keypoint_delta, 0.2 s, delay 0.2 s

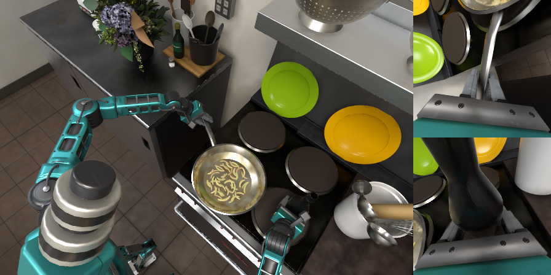R 375 879 223, 57 51 65, 75 0 -66, 72. L 48 869 589, 66 74 9, -73 67 -16, 24. Camera 930, 5 86 50, 100 -5 0

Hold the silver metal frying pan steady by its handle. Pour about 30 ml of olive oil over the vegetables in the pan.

R494470503508504491495496506 L500499500517485503483517496
